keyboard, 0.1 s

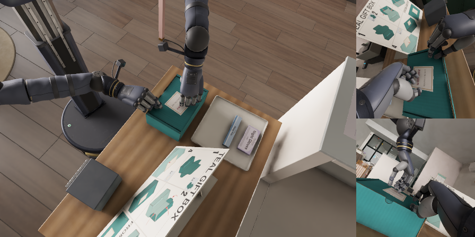R -23 678 385, 74 63 -24, 55 -77 -33, 0, tips 17 38 123, 16 61 126, 6 44 74, -10 40 66, -21 40 59. L 76 671 428, 1 99 17, 5 -17 98, 23, tips 15 -32 124, 22 -77 128, 4 -63 126, -13 -63 122, -27 -65 109. Base. Camera 1632, 7 89 45, 100 -8 0

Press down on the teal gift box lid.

R> z9 thumb 0 -1 0 L> a6 w7 x5 index 0 2 0
